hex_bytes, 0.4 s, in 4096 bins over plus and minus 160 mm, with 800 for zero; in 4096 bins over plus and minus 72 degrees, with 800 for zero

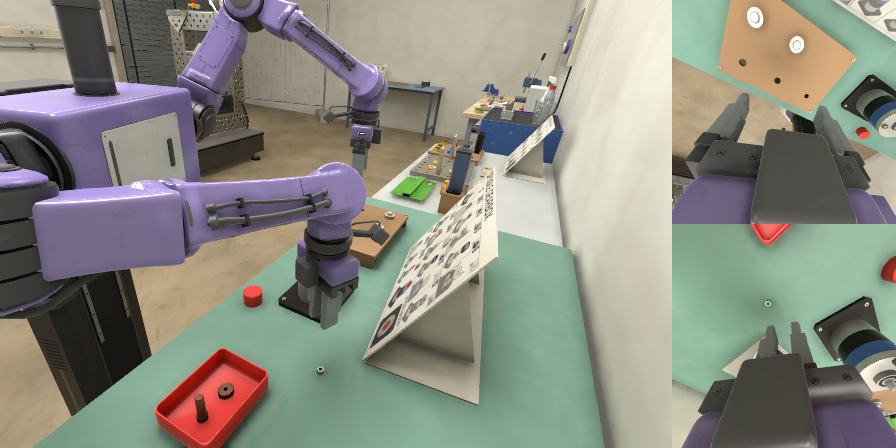R 5 389 431, 0 100 0, -60 0 80, 22. L 80 291 866, 0 100 0, -17 0 -98, 94. Base. Camera 488, 3 46 89, 100 -7 0

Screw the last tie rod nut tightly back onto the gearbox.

8A175AA7B800801672C51800800800800800800000800800800
